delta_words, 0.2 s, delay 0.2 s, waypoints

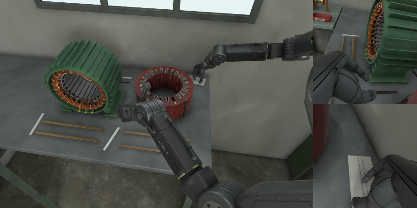R 221 725 822, -6 96 -26, -51 19 84, 19, tips 13 17 105, 12 61 105, 5 37 62, -8 34 56, -17 33 50. L -102 572 502, 6 66 75, 99 -16 6, 10, tips 12 -23 104, 13 -55 105, 5 -37 62, -8 -34 56, -18 -33 50. Base. Camera 742, 0 75 67, 100 0 0

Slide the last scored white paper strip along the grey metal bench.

R right 30 down 1 near 9 tipnear 1 tipright 1 close 1t500500500i501500499m500500500r500500500l499500500 L right 0 tipaway 0 close 1t500500501i500500500m500500500r500500499l500500500 B500500500
